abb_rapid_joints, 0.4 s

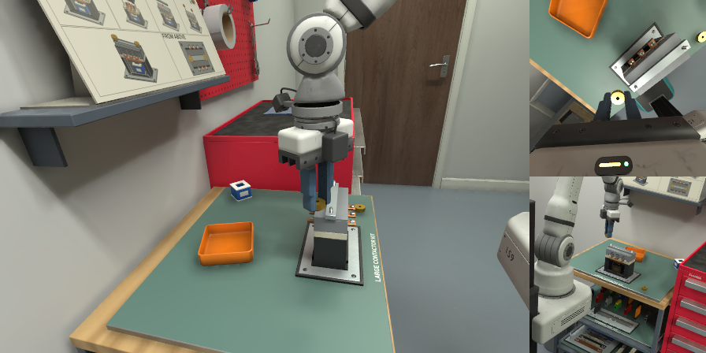R joints -8 15 118 0 47 -137, 489 58 978, -1 0 -100, -57 -82 1, 23. Torso joints 483. Base. Camera 429 458 1199, 31 -86 -40, -95 -31 -7
MoveAbsJ [-7.7,15.3,118.4,-0.1,46.8,-137.1], vmax, fine, tool0;
g_MoveTo 23.0;
Set_torso [483.2];
Set_base [0.0,0.0,0.0];

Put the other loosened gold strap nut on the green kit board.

MoveAbsJ [-14.7,27.3,113.0,0.2,40.2,-111.6], vmax, fine, tool0;
g_MoveTo 13.0;
Set_base [-0.1,0.0,0.0];
